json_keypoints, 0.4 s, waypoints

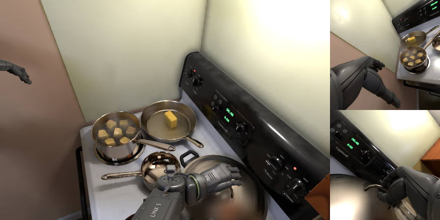R 464 -636 1111, 46 -42 -79, 58 -53 62, 20, tips 13 24 103, 17 55 105, 3 58 105, -10 58 102, -24 60 91. L 347 -23 1319, 0 0 -100, -100 0 0, 81, tips 13 10 103, 18 -89 104, 3 -90 105, -11 -90 102, -24 -88 86. Camera 116 -598 1646, 68 31 -67, 42 -91 0
{"right": {"points": [409.3, -586.2, 1205.2, 452.6, -625.5, 1098.5, 475.5, -646.7, 1123.0], "thumb": [13.2, 24.4, 103.4], "index": [17.3, 55.1, 104.6], "middle": [3.4, 58.1, 104.7], "ring": [-10.3, 58.2, 102.1], "little": [-23.6, 60.3, 91.4]}, "left": {"points": [347.1, -23.6, 1438.6, 296.5, -23.4, 1318.7, 397.1, -23.3, 1318.4], "thumb": [12.7, 10.3, 103.3], "index": [17.7, -89.0, 104.3], "middle": [3.3, -89.5, 105.3], "ring": [-10.5, -90.1, 102.1], "little": [-23.7, -87.9, 85.8]}}

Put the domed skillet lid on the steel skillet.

{"right": {"points": [409.5, -586.2, 1205.0, 454.8, -627.4, 1100.4, 473.7, -644.9, 1120.7], "thumb": [12.8, 26.5, 104.1], "index": [17.3, 50.1, 105.3], "middle": [3.3, 51.8, 105.2], "ring": [-10.3, 50.6, 102.1], "little": [-23.0, 52.4, 91.5]}, "left": {"points": [347.3, -23.9, 1438.4, 296.8, -23.7, 1318.5, 397.4, -23.7, 1318.4]}}
